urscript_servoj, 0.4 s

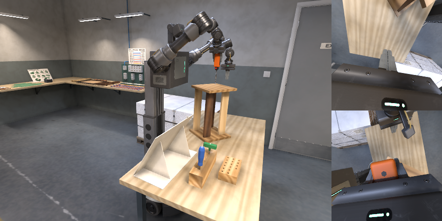R joints 129 -1 -84 96 -60 30 119, 385 149 584, 1 44 -90, 100 -3 0, 42. L joints 134 42 -123 123 -72 26 -104, 441 304 430, 0 0 -100, -100 0 0, 0. Torso joints 878. Base. Camera 745 -1358 636, -46 84 -30, 88 48 1
servoj([2.2510, -0.0241, -1.4663, 1.6748, -1.0478, 0.5253, 2.0708]) # right
rq_move(158) # right
servoj([2.3444, 0.7317, -2.1489, 2.1416, -1.2549, 0.4518, -1.8217]) # left
rq_move(255) # left
set_torso([0.878])
set_base([0.000, 0.000, 0.0000])

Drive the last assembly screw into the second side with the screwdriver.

servoj([2.2218, -0.0275, -1.4784, 1.6933, -1.0406, 0.4939, 2.0732]) # right
rq_move(181) # right
servoj([2.3406, 0.7309, -2.1531, 2.1274, -1.2560, 0.4534, -1.8360]) # left
rq_move(243) # left
set_torso([0.876])
set_base([0.000, 0.000, 0.0001])
